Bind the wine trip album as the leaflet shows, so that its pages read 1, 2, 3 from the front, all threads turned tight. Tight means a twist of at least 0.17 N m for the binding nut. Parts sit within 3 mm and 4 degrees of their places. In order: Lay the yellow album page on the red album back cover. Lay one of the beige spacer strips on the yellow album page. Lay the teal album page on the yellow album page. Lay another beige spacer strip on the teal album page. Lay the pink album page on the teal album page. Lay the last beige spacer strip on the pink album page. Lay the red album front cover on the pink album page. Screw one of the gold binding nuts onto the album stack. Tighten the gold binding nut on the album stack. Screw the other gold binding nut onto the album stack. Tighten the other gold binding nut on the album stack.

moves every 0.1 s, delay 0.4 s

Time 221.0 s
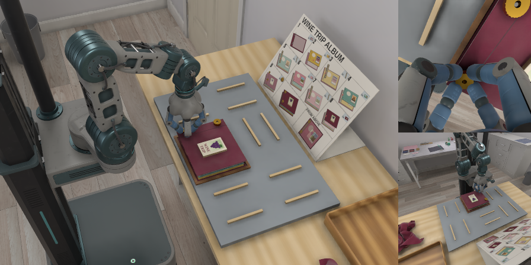C548 R488761491500600500490500401017t500482657i517500657m500518657r482500657e436660455

R500501500500518500500m499474484
R500500500500518500500m499474484
R500500500500518500500m498474484
R500501501500513500500m498474484
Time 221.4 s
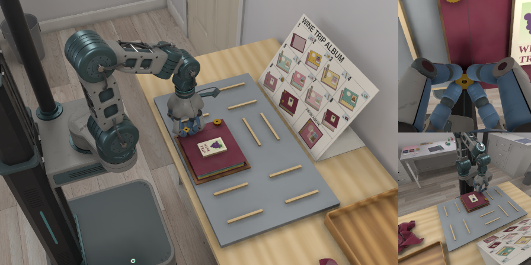C548 R488761491500600500444500417017t500482657i517500657m500518657r482500657e436660456

Rm498474484
R500500501500501500500m498474484
Rm498474484
Rt500515492i478500487m499476486r523500486
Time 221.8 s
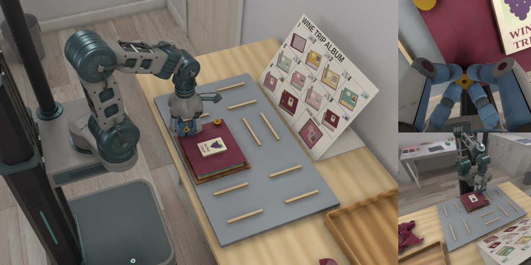C548 R488761491500600500425500433017t500483657i517500657m500518657r482500657e436660456

Rt500507497i490500495m499489495r511500495
R500501500500498500500t500499500i501500500m500501500r499500500
R500500500500497500500t500497500i503500500m500503500r497500500
Rt500496500i504500500m500504500r496500500
R500499500500497500500t500490500i509500500m500509500r491500500
R500499500500495500500
